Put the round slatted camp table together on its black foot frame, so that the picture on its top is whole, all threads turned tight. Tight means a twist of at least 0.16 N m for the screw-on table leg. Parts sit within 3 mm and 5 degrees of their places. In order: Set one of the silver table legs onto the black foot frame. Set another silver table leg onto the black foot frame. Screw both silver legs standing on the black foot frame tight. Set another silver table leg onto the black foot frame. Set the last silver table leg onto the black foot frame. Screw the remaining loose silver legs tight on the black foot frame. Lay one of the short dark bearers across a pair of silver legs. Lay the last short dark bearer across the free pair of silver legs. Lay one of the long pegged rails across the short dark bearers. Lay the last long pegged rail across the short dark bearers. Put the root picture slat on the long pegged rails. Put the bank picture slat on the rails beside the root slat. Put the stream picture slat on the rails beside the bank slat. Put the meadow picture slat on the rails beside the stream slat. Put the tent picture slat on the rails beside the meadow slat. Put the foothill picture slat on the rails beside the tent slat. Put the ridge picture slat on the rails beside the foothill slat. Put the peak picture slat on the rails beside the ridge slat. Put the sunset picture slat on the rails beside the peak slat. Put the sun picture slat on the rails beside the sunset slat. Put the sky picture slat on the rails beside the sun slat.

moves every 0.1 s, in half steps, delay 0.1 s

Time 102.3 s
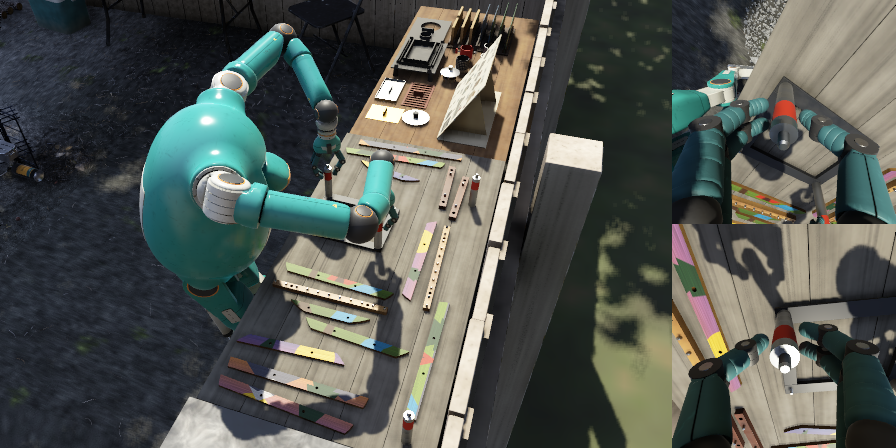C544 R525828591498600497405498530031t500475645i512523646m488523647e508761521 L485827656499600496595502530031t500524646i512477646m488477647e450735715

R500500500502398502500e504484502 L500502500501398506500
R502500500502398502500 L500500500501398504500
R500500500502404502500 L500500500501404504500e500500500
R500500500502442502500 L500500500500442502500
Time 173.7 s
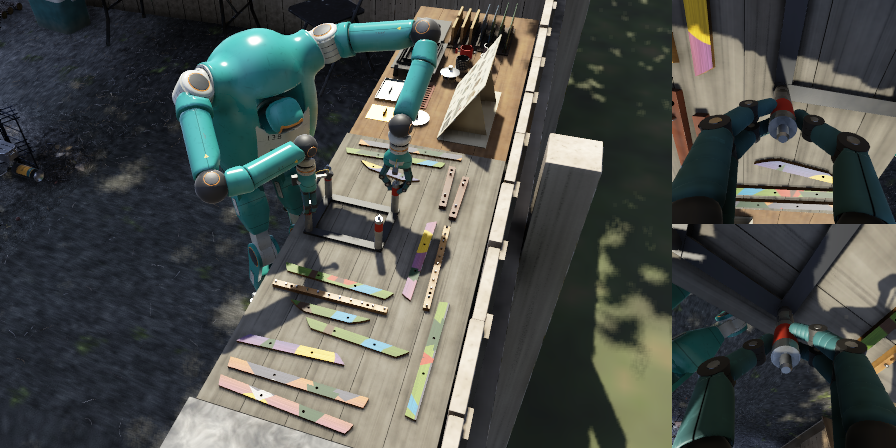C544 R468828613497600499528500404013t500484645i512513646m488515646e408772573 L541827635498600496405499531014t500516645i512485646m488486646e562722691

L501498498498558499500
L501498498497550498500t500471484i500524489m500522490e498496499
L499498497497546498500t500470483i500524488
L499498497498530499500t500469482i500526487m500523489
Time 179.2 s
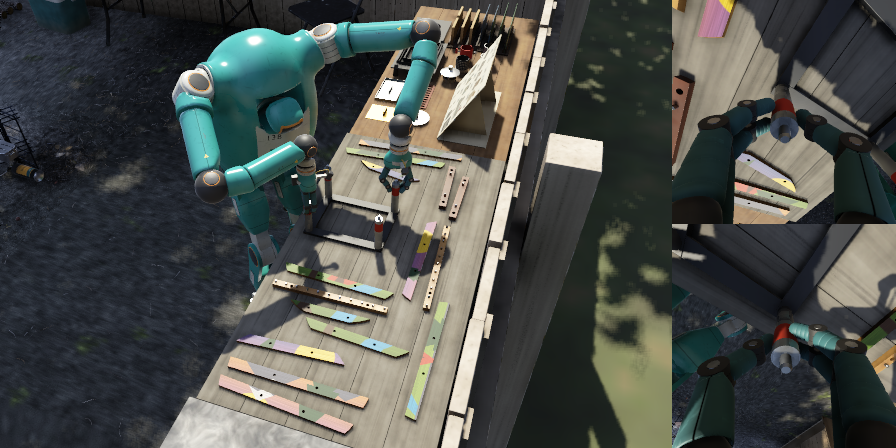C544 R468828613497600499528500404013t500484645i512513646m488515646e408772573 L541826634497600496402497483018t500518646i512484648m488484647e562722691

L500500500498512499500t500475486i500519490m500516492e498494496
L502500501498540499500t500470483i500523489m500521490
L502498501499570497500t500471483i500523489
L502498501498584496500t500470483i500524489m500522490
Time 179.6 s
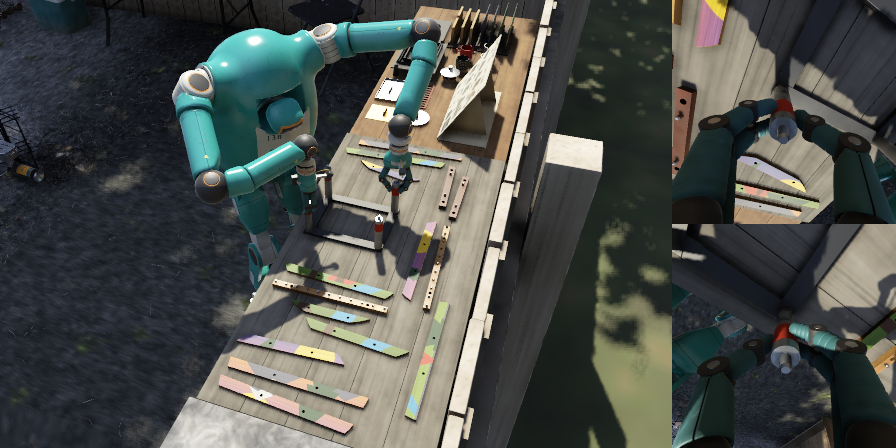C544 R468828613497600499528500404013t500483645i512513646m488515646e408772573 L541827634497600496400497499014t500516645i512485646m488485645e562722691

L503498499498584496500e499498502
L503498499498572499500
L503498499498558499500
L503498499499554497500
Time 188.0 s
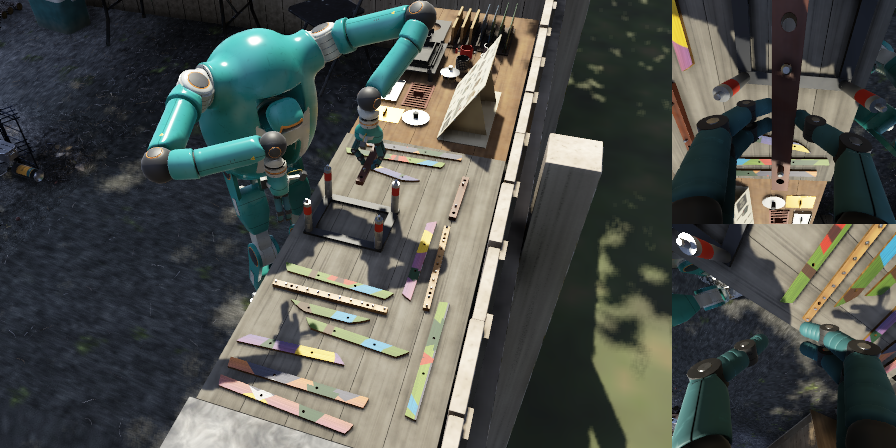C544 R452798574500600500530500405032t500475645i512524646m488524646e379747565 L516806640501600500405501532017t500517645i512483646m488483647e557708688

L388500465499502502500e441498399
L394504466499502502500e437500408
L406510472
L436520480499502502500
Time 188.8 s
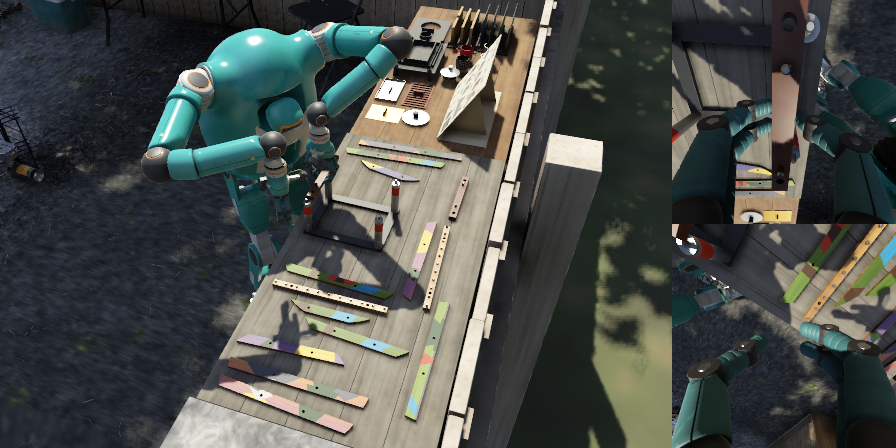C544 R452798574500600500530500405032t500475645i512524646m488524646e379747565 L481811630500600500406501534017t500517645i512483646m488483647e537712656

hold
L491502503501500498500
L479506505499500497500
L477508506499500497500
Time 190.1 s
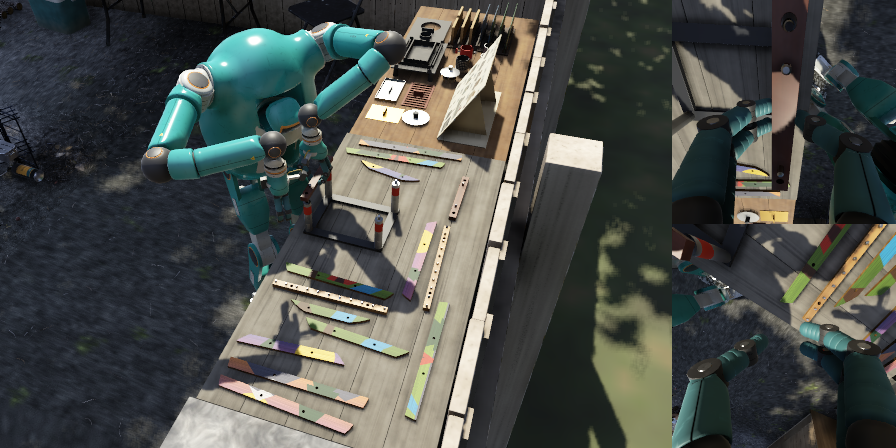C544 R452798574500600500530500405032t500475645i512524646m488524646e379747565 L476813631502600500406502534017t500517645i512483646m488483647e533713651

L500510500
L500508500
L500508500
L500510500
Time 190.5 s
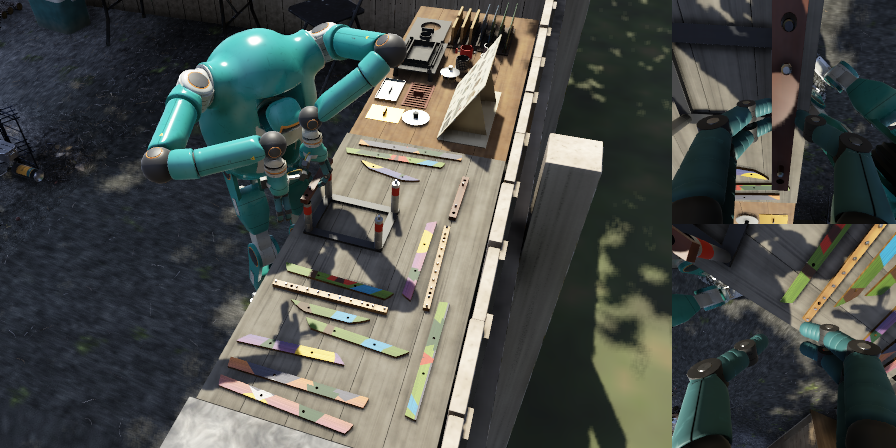C544 R452798574500600500530500405032t500475645i512524646m488524646e379747565 L476815631502600499406502534017t500517645i512483646m488483647e533714651

L500510500
L500510500
L500508500e492500494
L500504500e493496495
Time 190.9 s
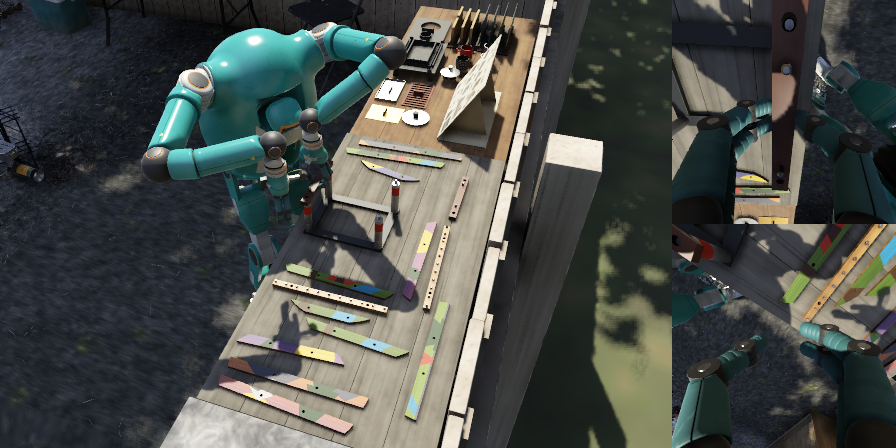C544 R452798574500600500530500405032t500475645i512524646m488524646e379747565 L476817631502600499406502535017t500517645i512483646m488483647e533716650

Le496498499
L500500500
hold
hold
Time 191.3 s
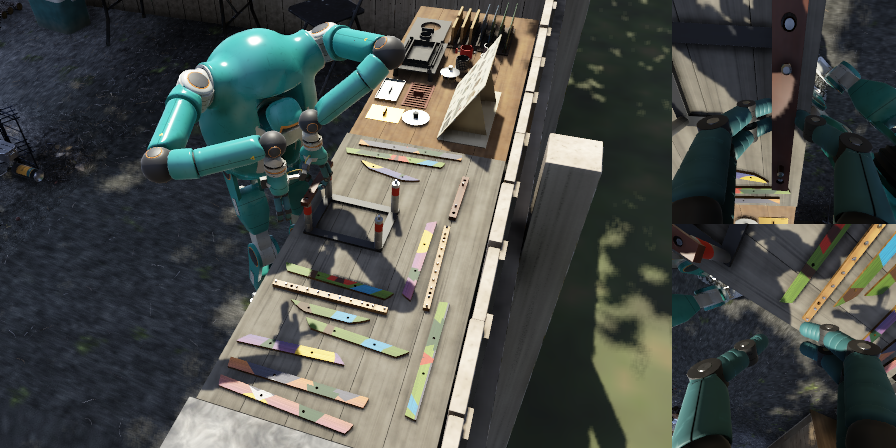C544 R452798574500600500530500405032t500475645i512524646m488524646e379747565 L476818631502600499406502535017t500517645i512483646m488483647e532715650

hold
Lt500484493i500514495m500514494
L500498500t500499500i500501500m500501500
Lt500501500i500499500m500499500
Lt500502500i500497500m500497500
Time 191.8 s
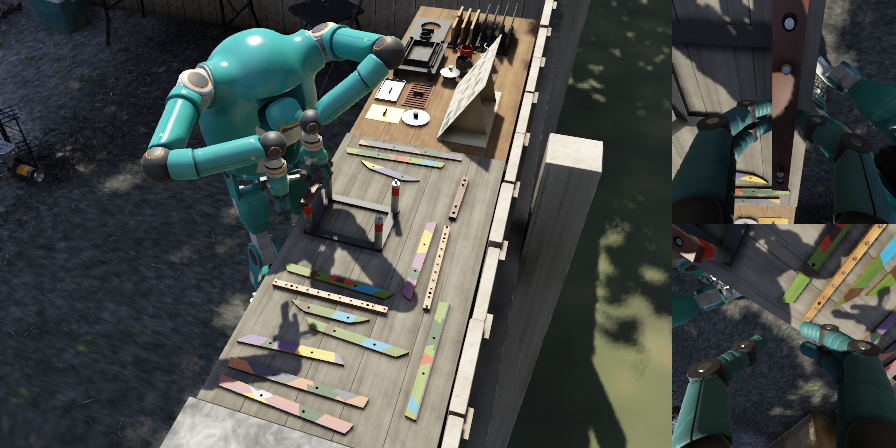C544 R452798574500600500530500405032t500475645i512524646m488524646e379747565 L476818631502600499406502534019t500519645i512482647m488482647e532715650

Lt500503500i500497500m500497500
Li500497500
Lm500497500
L500496500t500503500i500497500m500496500
L500472500t500505500i500495500m500495500
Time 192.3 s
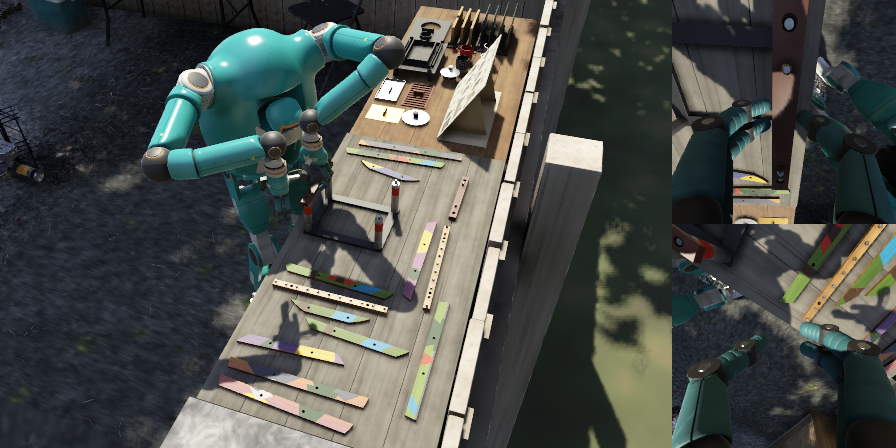C544 R452798574500600500530500405032t500475645i512524646m488524646e379747565 L476818631502600499406502534027t500522645i512478647m488478647e532715650

L504446501
L525432503
L549436507
L583460510
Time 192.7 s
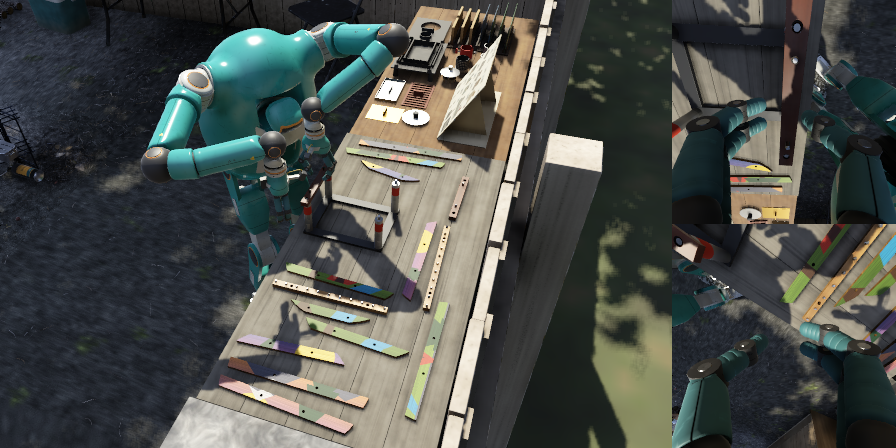C544 R452798574500600500530500405032t500475645i512524646m488524646e379747565 L480806631502600499406502534036t500527645i512474647m488474647e535709655

L610488513
L622502513e569506591
L621506515500502500500e556506592
L621506515e549510592
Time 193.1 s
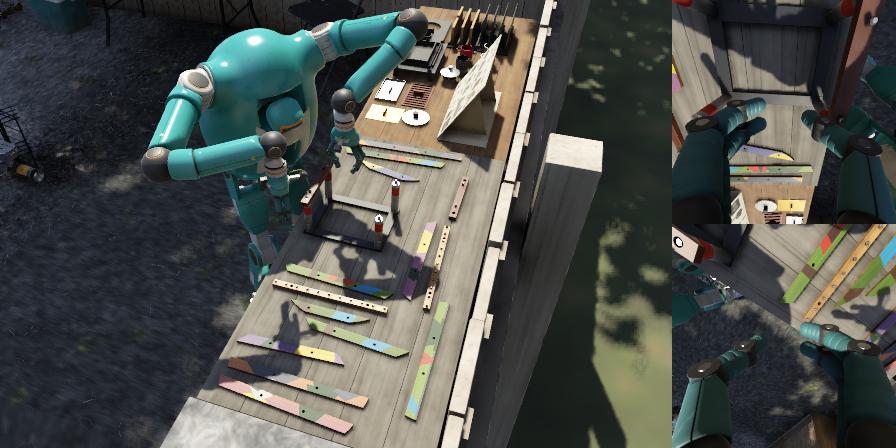C544 R452798574500600500530500405032t500475645i512524646m488524646e379747565 L504803634501600499406501535037t500527645i512473647m488474647e550707674

L622506513e541512589
L621510515e533520579
L620506512500502500500e523516572
L622508513e517516563
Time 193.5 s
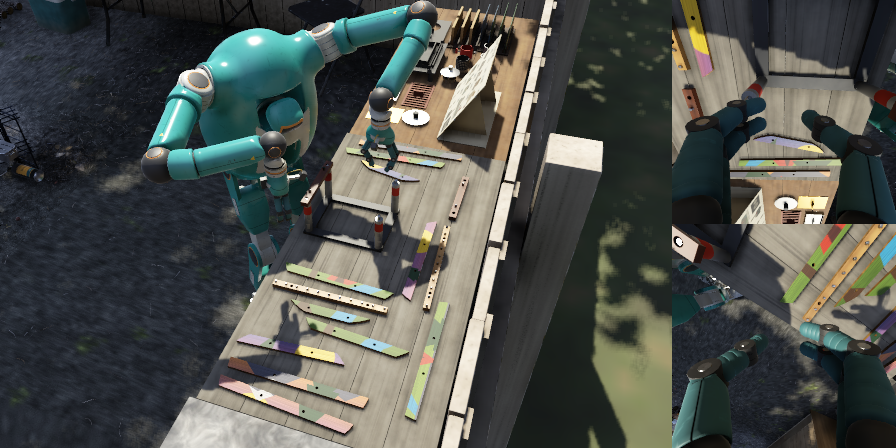C544 R452798574500600500530500405032t500475645i512524646m488524646e379747565 L531805638501600499406501535037t500527645i512473647m488474647e559710694

L620512512500502500500e514516551
L616528514
L610544513501502498500
L603560510
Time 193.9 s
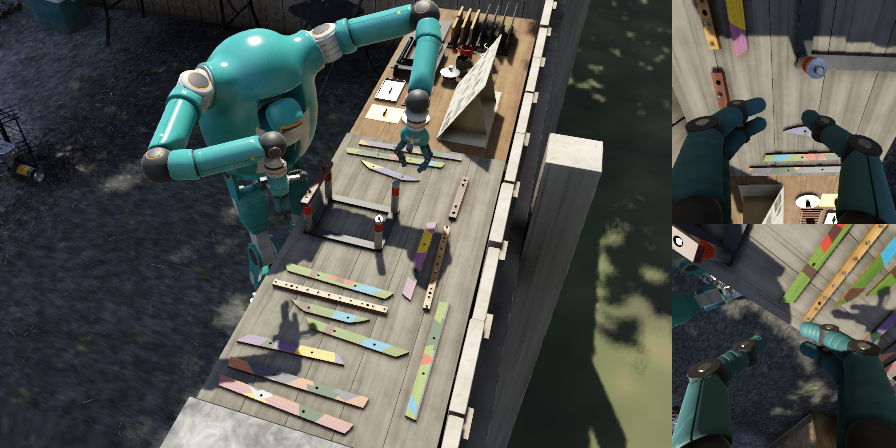C544 R452798574500600500530500405032t500475645i512524646m488524646e379747565 L557809641500600500407500536037t500527645i512473647m488474647e563714706

L594574508
L591580509498502499500
L590580511e507550478
L587576511e505552475
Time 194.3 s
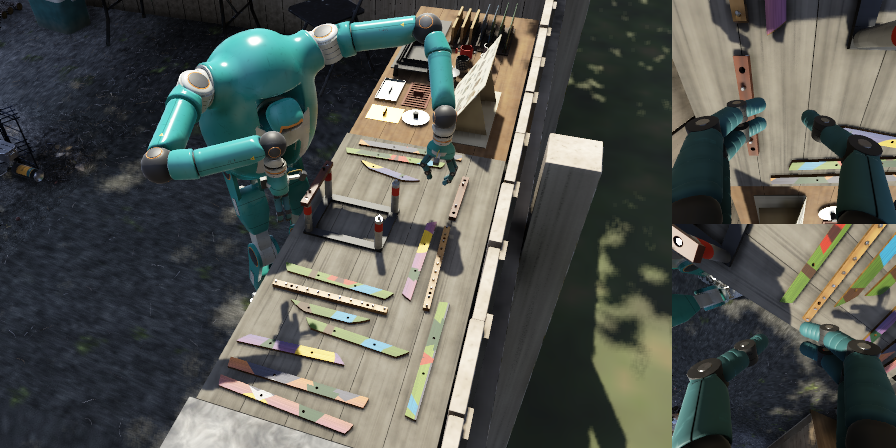C544 R452798574500600500530500405032t500475645i512524646m488524646e379747565 L579826644500600500407500537037t500527645i512473647m488474647e565724704

L578570507e504556473
L557560505
L534546504
L514524500
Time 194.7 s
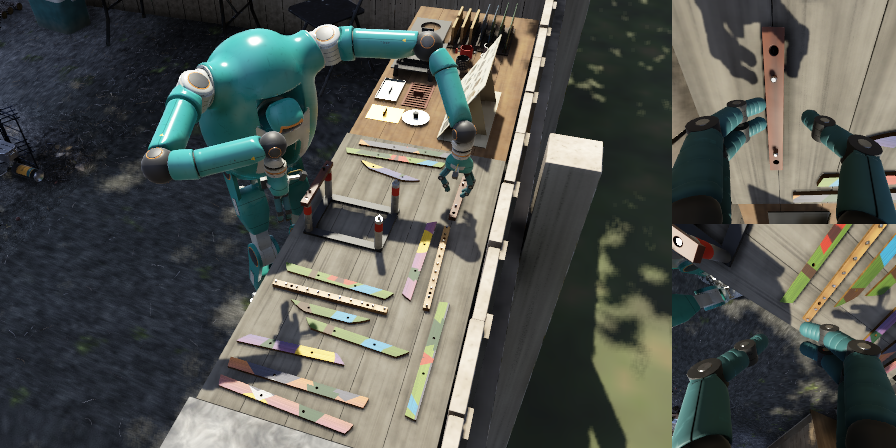C544 R452798574500600500530500405032t500475645i512524646m488524646e379747565 L594840645500600500407500537037t500527645i512473647m488474647e566736699

L503508502500500500500
hold
L500500500
hold
L500502500i500501499m500501499
L503510499500498500500t500495499i500505499m500505499
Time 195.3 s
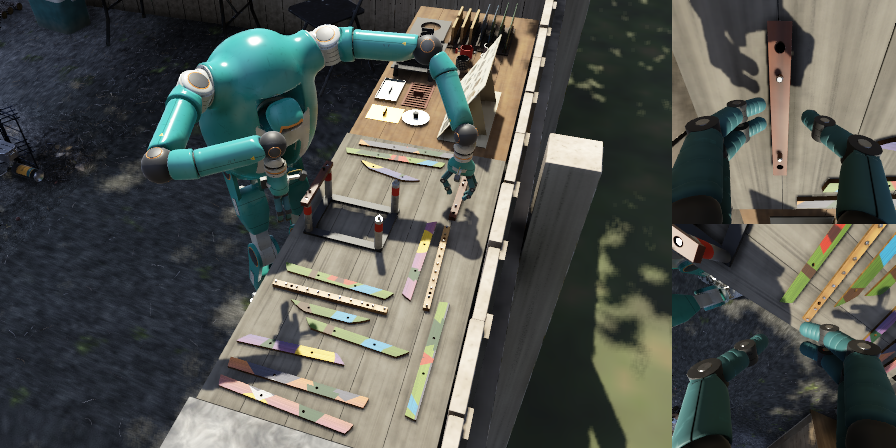C544 R452798574500600500530500405032t500475645i512524646m488524646e379747565 L595842646500600500407500537037t500527645i512473647m488474647e566739698

L504520498500496500500t500498500i500502500m500502500
L505528496500496500500t500494499i500505499m500505499
L504530498500496500500t500501500i500500501m500499500
L503528499i500499500m500499500
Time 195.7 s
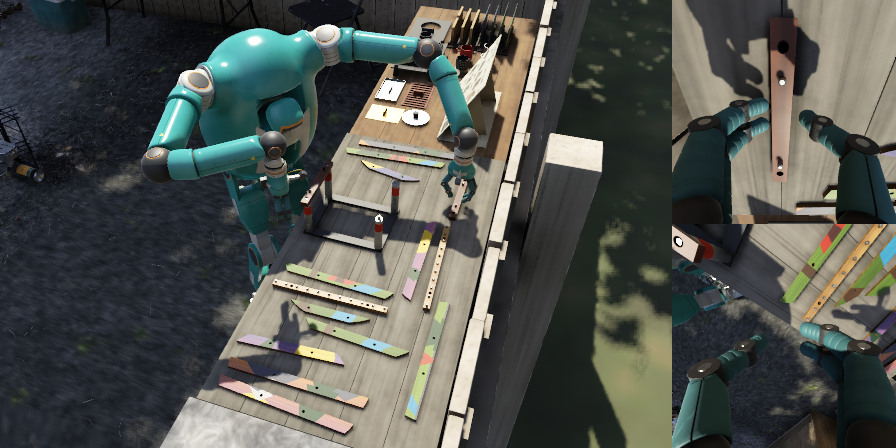C544 R452798574500600500530500405032t500475645i512524646m488524646e379747565 L596846645500600500406500535030t500524645i512477646m488477646e566742696

L503518499500498500500t500502501
L500510500i500499500
hold
L500500500
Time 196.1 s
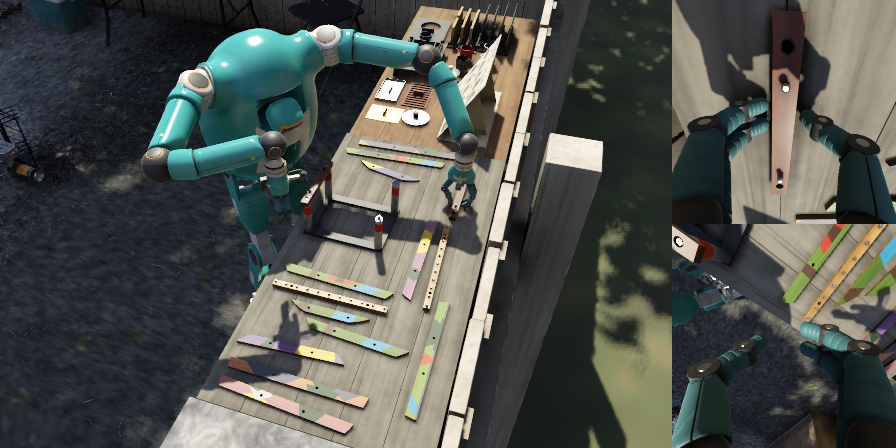C544 R452798574500600500530500405032t500475645i512524646m488524646e379747565 L596850645500600500406500534032t500525645i512476646m488476646e565746695

hold
Lt500495500i500504500m500504500
L500500500i500505500
L500502500t500495500i500505500m500504500
Lt500495500i500505500m500504500
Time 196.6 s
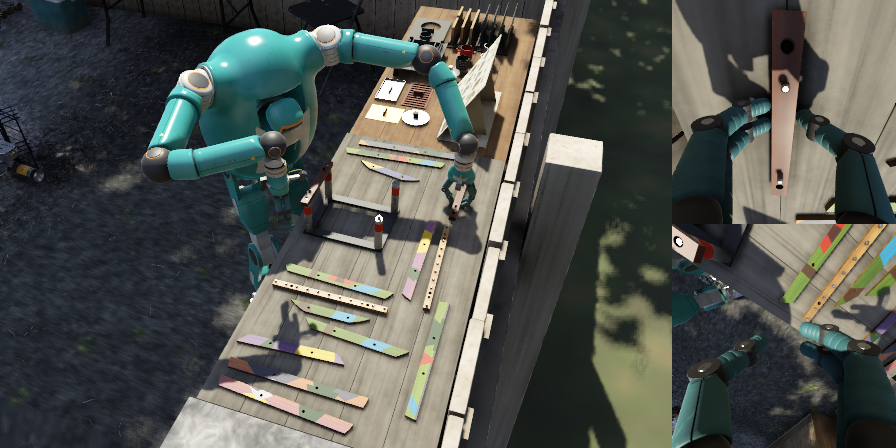C544 R452798574500600500530500405032t500475645i512524646m488524646e379747565 L596850645500600500406500534024t500521646i512479647m488479646e565746695

Lt500495500i500505500m500504500
Lt500499500i500501500m500501500
Lt500487495i500509497m500509497
L500496500t500475488i500519492m500518493
L498472499t500468481i500526488m500525489
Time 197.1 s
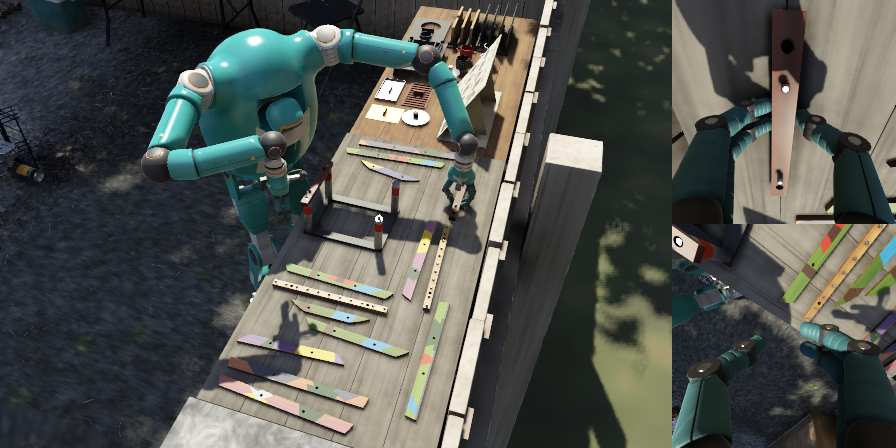C544 R452798574500600500530500405032t500475645i512524646m488524646e379747565 L596851645500600500406500534019t500518646i512481647m488481646e565746695

L492442494
L470422480t500469482i500527488m500526488
L448414467t500470483e497434501
L427420450e492436487
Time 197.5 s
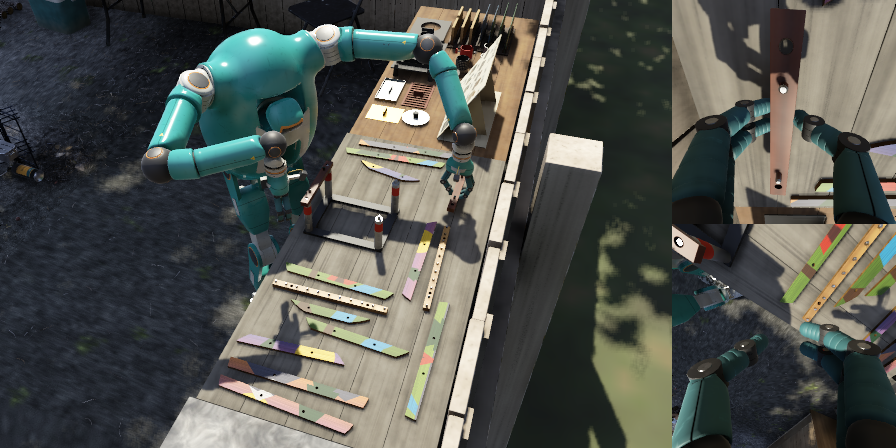C544 R452798574500600500530500405032t500475645i512524646m488524646e379747565 L591837642500600500406500534017t500516644i512482646m488481646e566738697

L415432444e489448478
L410436441
L411434439
L410436441500500500500
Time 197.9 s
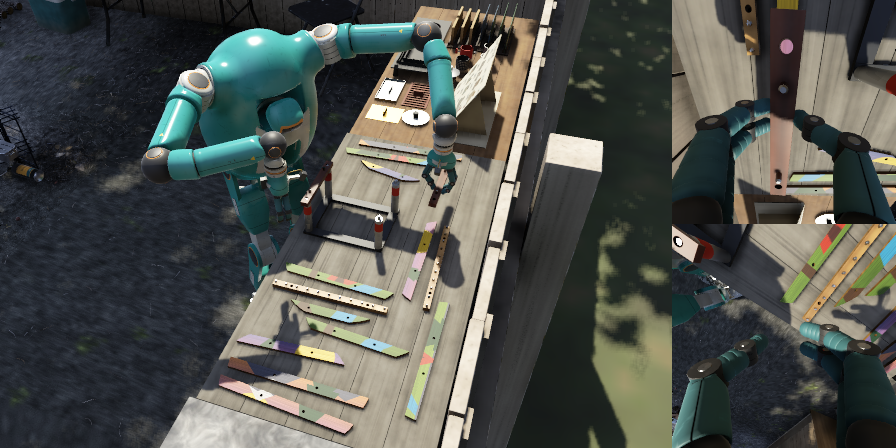C544 R452798574500600500530500405032t500475645i512524646m488524646e379747565 L573822629500600500406501534017t500516644i512482646m488481646e564725693

L408438439
L408440439e472464452
L408448439e467466446
L406466438e464480439
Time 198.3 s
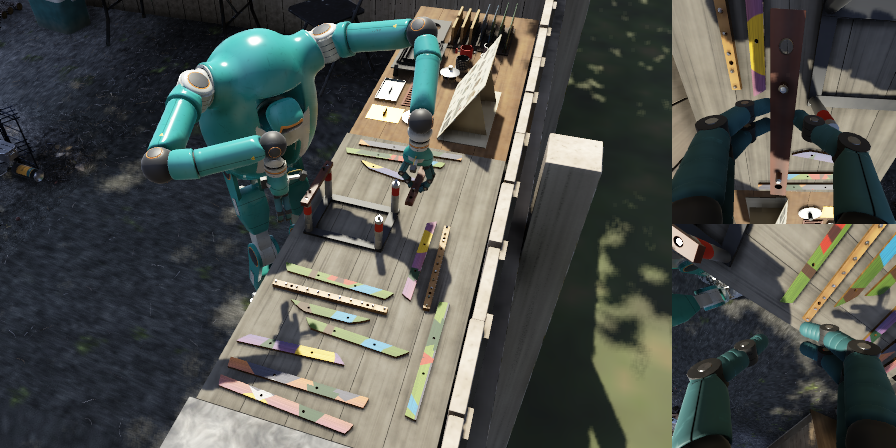C544 R452798574500600500530500405032t500475645i512524646m488524646e379747565 L553808616501600499406501534017t500516644i512482646m488481646e559718684

L411492442e466496436
L442518460e477510453
L475538483e490520472
L493524495497500501500
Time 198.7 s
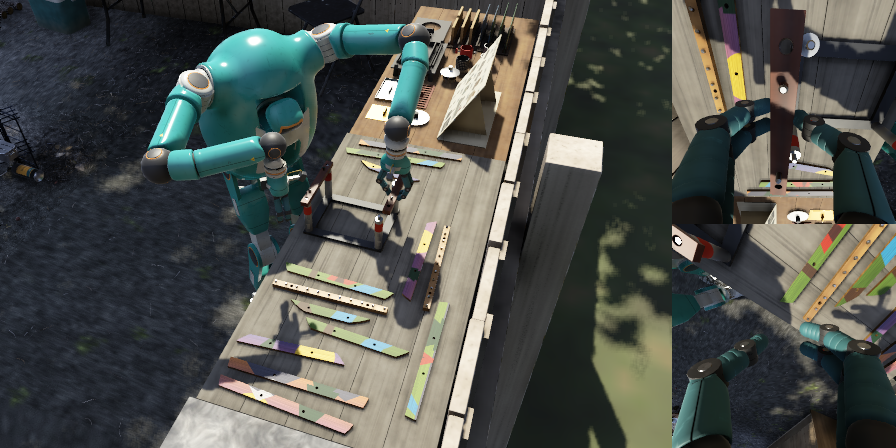C544 R452798574500600500530500405032t500475645i512524646m488524646e379747565 L537808605501600500406501534017t500516644i512482646m488481646e552716671

L499512502
hold
hold
L489504505501502498500
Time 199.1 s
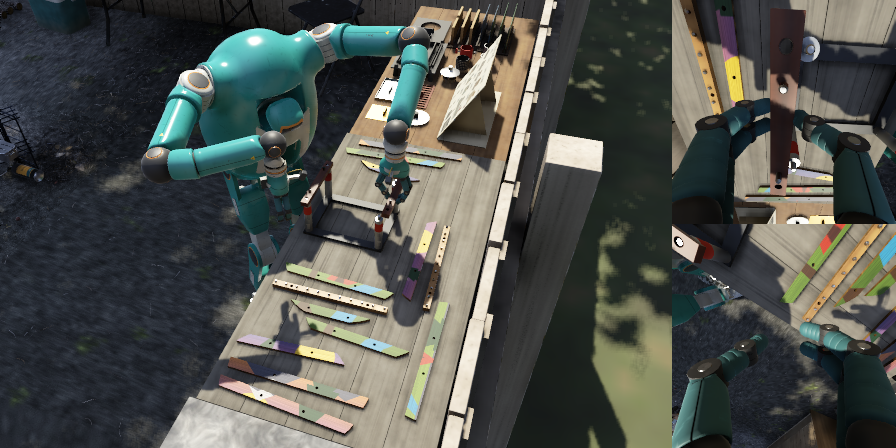C544 R452798574500600500530500405032t500475645i512524646m488524646e379747565 L536811605500600499406501534017t500516644i512482646m488481646e552718670

L477506509
L472506510501500496500
L475504507501500496500
L487502505
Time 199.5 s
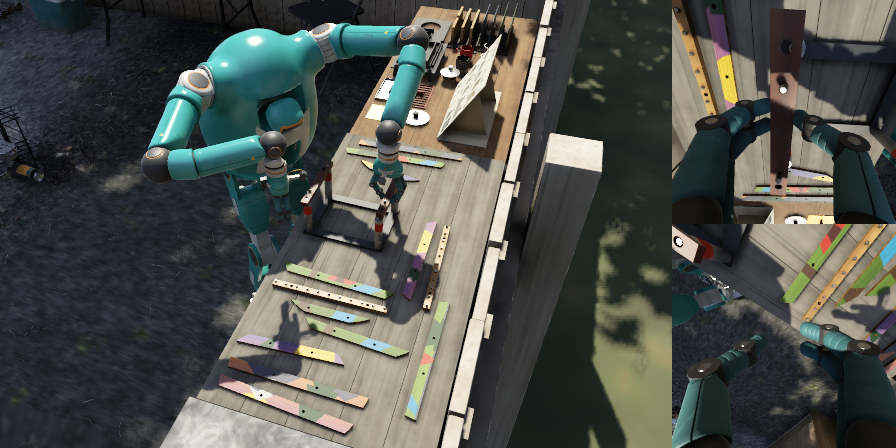C544 R452798574500600500530500405032t500475645i512524646m488524646e379747565 L532812607503600499406503534017t500516644i512482646m488481646e551717669

Lt500471484i500528487m500527487
hold
hold
L500500500
L498504499
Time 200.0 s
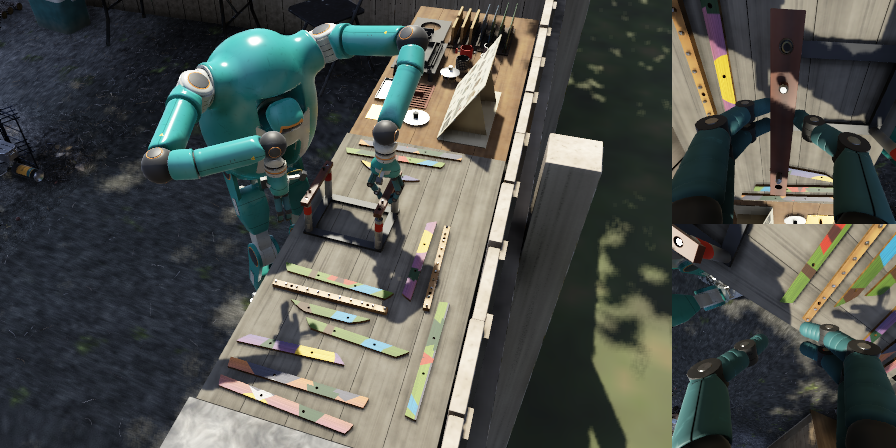C544 R452798574500600500530500405032t500475645i512524646m488524646e379747565 L531812607503600499406503535017t500516645i512482646m488482646e550716668

L499510497503498499500
L501510498
L500510500500500500500
L499510502
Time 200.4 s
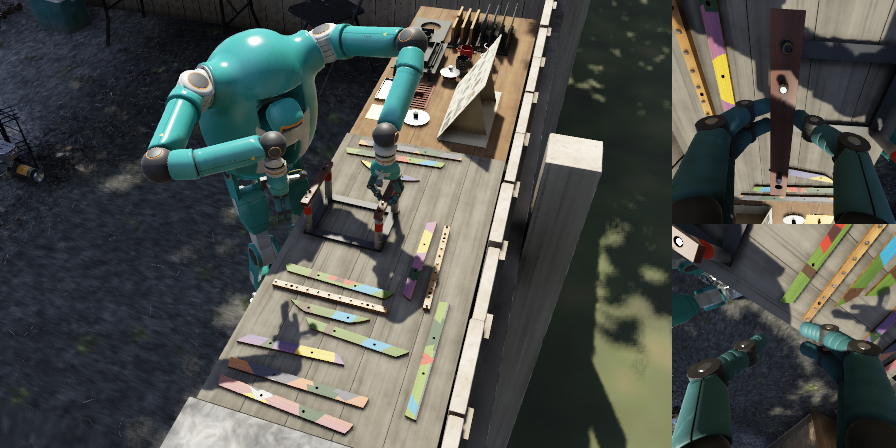C544 R452798574500600500530500405032t500475645i512524646m488524646e379747565 L531814607503600501406503534017t500516645i512482646m488482646e550717667

L499510502
L500510500
L501510498
L500510500
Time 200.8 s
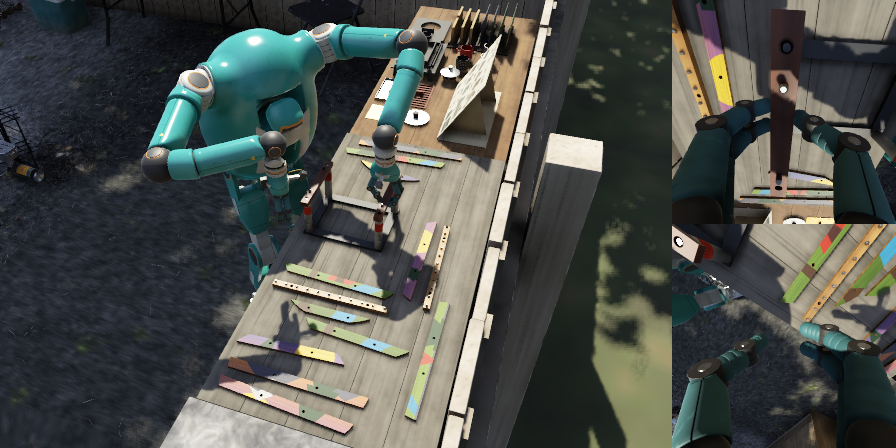C544 R452798574500600500530500405032t500475645i512524646m488524646e379747565 L531816607503600500406503534017t500516645i512482646m488482646e550719667

L498508499
L498506499
hold
hold
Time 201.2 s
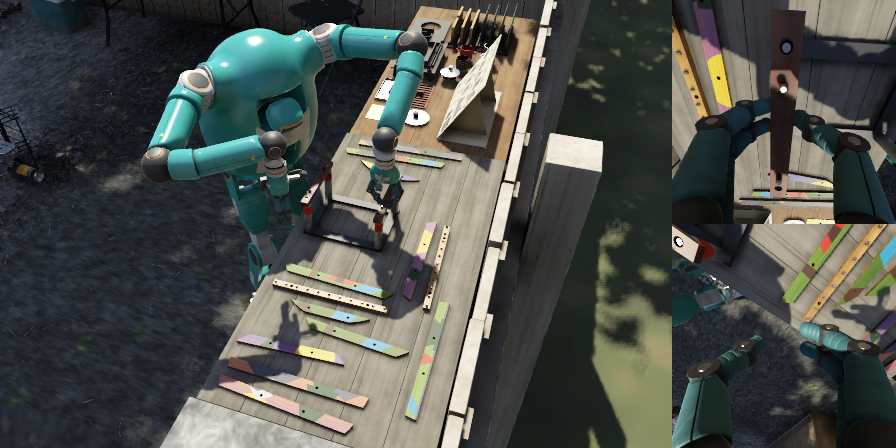C544 R452798574500600500530500405032t500475645i512524646m488524646e379747565 L531818607503600500406503534017t500516645i512482646m488482646e550720666

L501500498t500478489i500521491m500521491
L501498498t500492497i500508498m500507498
Lt500501500i500499500m500499500
Lt500502500i500498500m500498500
Lt500502500i500497500m500497500
Lt500502500i500497500m500497500
hold
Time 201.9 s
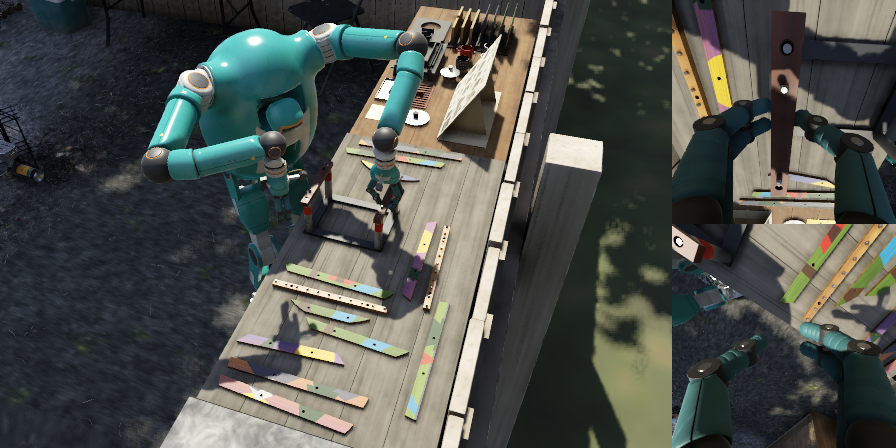C544 R452798574500600500530500405032t500475645i512524646m488524646e379747565 L531817607503600500406503534023t500519645i512479647m488479646e550720666

R500500500500494500500 L500496500t500504500i500497500m500498500
R500500500500466500500 L502472501t500504500
R500500500500434500500 L503448502500496500500t500504500m500499500
R500500500500420500500 L508440506500476500500m500499500
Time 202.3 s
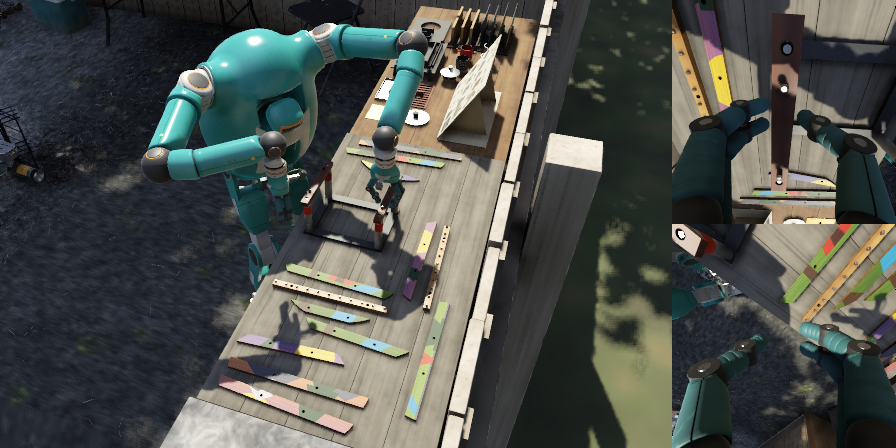C544 R452798574500600500541500409032t500475645i512524646m488524646e379747565 L531815607503600500406503534030t500523645i512476647m488477646e550718667

R500500500500416500500 L515446510500450500500e498462521
R500500500498418499500 L518462510500432500500e496466517
R500500500498418499500 L518476510500422500500e498476513
R500504500499416502500 L519488511500416500500e500484510
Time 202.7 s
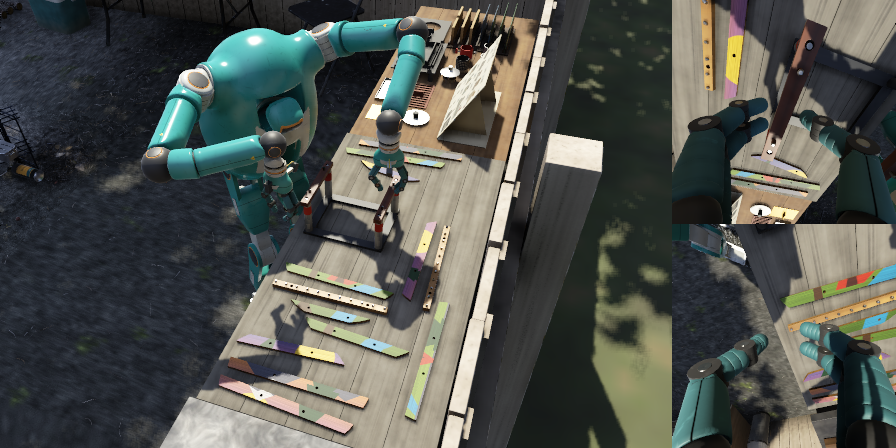C544 R452798574501600500586499449032t500475645i512524646m488524646e379747565 L534803609503600501400503501032t500525645i512476647m488476647e550710671

R500500500499416502500 L519488508499416502500e499484512
R500498500500416500500 L518490510499416502500e499484512
R500498500500418500500 L518492510500414500500
R500502500500418500500 L516498511500414500500
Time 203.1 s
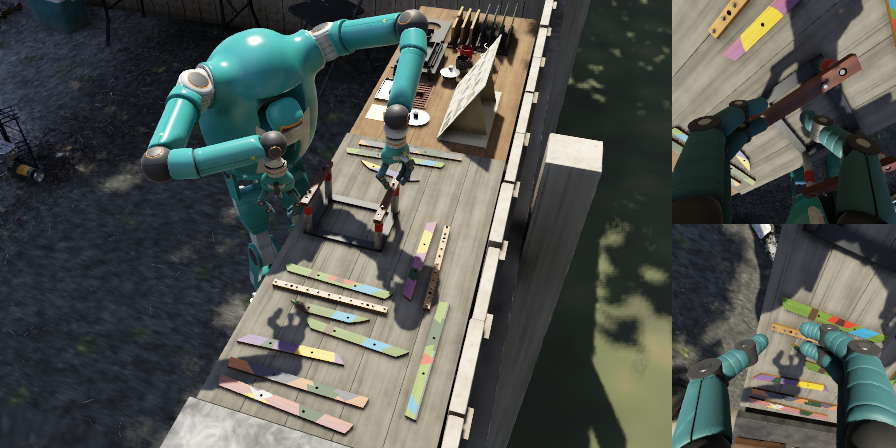C544 R452798574500600500599500511032t500475645i512524646m488524646e379746565 L538800611501600501419501441033t500525645i512476647m488476647e550707674

R500498500498416499500 L519492508498416499500
R500500500498416499500e497492501 L519496511500416500500
R500500500500418500500 L518496510498416499500
R500498500500418500500 L518494510498416499500
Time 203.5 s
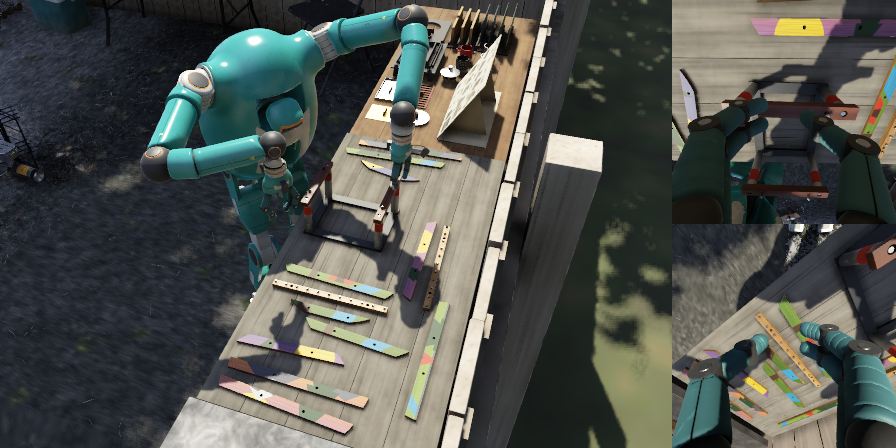C544 R452798574501600500574500568032t500475645i512524646m488524646e379746565 L541800613500600501471501404033t500525645i512476647m488476647e550704676

R500500500500424500500 L519496511500416500500e503496509
R500500500500452500500 L518496510500416500500e512506518
L516496511500416500500e510504517
L518496510499416497500e507500515
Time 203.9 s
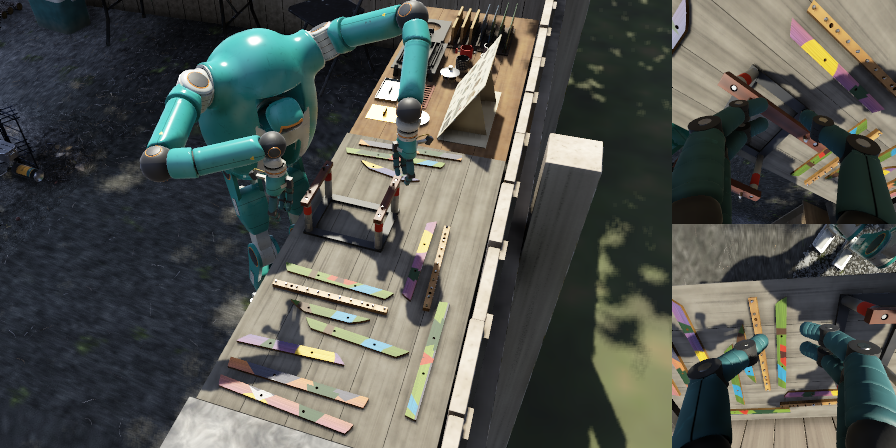C544 R452798574500600500531499595032t500475645i512524646m488524646e379746565 L545799615499600500535500406033t500525645i512476647m488476647e551703679

R500502500499500502500 L518496510501416498500e508502513
L516496509500420500500e505498513
L516496509498426499500e509504516
L516492509498444499500e509504516
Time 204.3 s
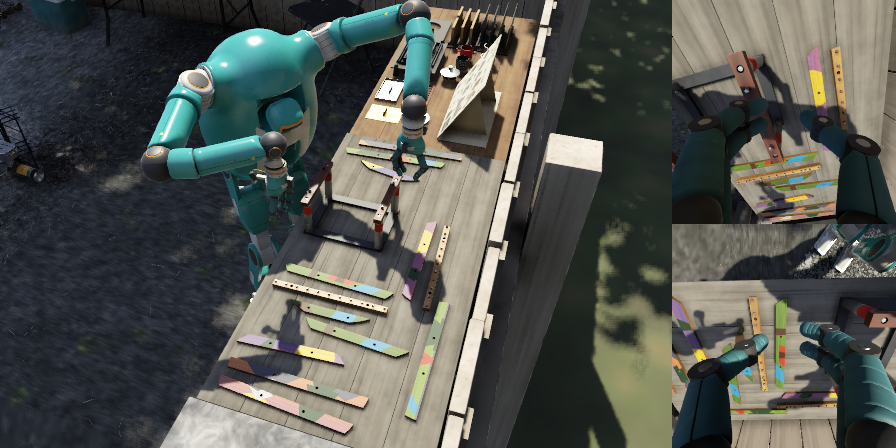C544 R452798574500600500530500596032t500475645i512524646m488524646e379746565 L549798618500600500584500445033t500525645i512476647m488476647e552703682

L515498510500464500500
L508500506500482500500
L502498501500494500500
hold
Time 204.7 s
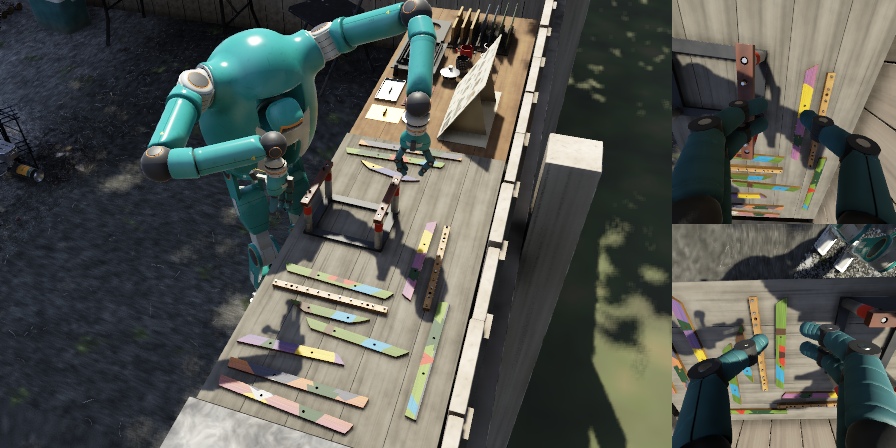C544 R452798574500600500530500596032t500475645i512524646m488524646e379746565 L552797619500600499596499473033t500525645i512476647m488476647e554703685

hold
hold
B502497500
B504492499
L499500497 B507486499
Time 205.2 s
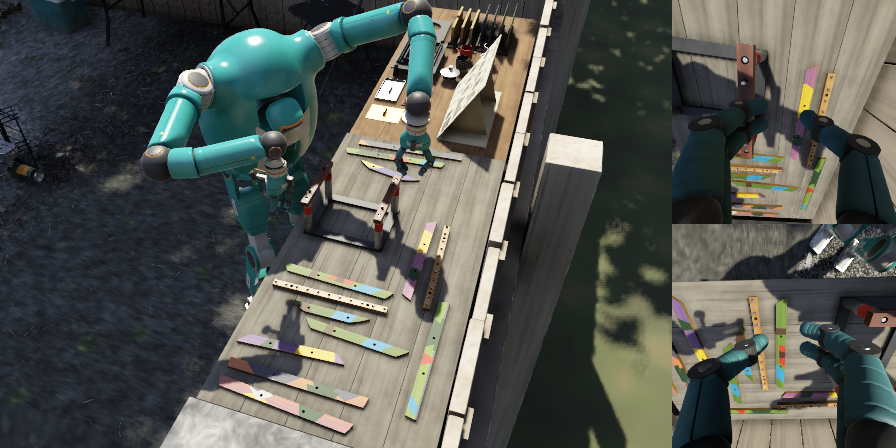C544 R452798574500600500530500596032t500475645i512524646m488524646e379746564 L552797619500600499596500473033t500525645i512476647m488476647e553703685

B511481498
B513476498
B515472498
B517470497
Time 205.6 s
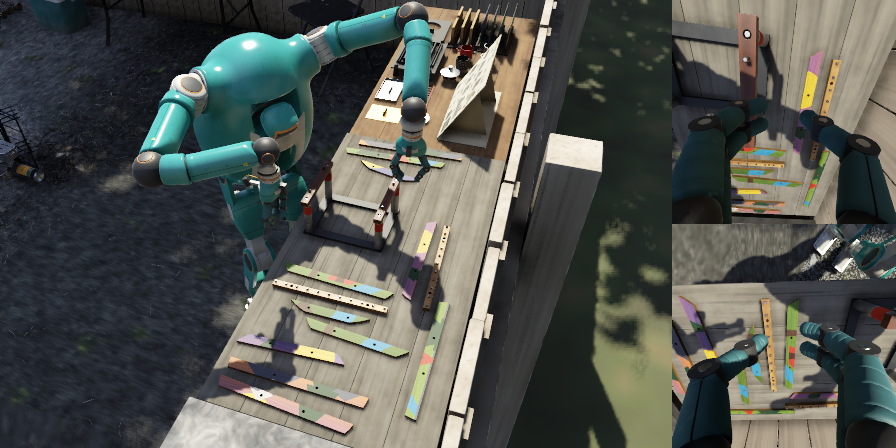C544 R448798566500600500530500595032t500475645i512524646m488524646e374746557 L548797610500600499596500473033t500525645i512476647m488476647e549703676

B518467497
B519465497
B520465497
B519466497
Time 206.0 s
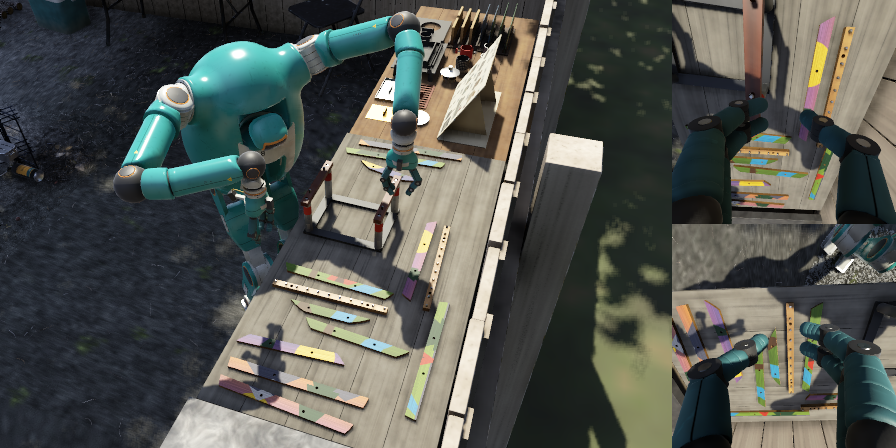C544 R439798551500600500531500595032t500475645i512524646m488524646e366746542 L539797595500600499596500472033t500525645i512476647m488476647e542703660

B518466497
B517468497
B516471497
B514475498
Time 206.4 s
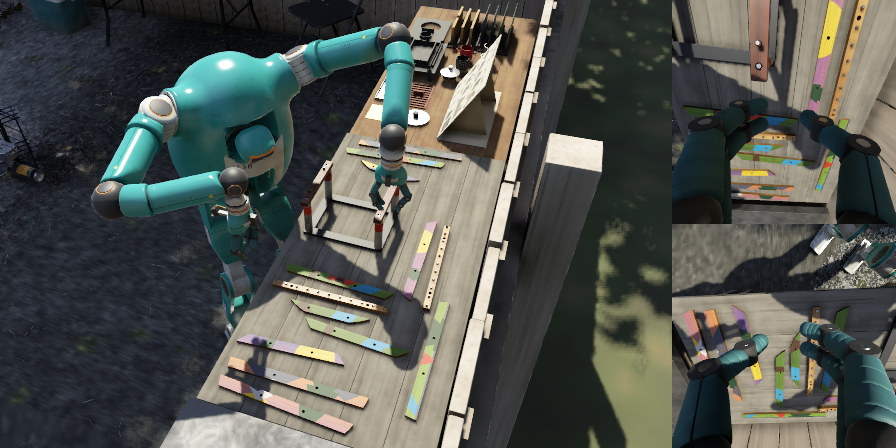C544 R430798535500600500532500595032t500475645i512524646m488524646e357746528 L531797578500600499596500471033t500525645i512476647m488476647e534703644

B512479498
B509484499
B506490499
B502496500
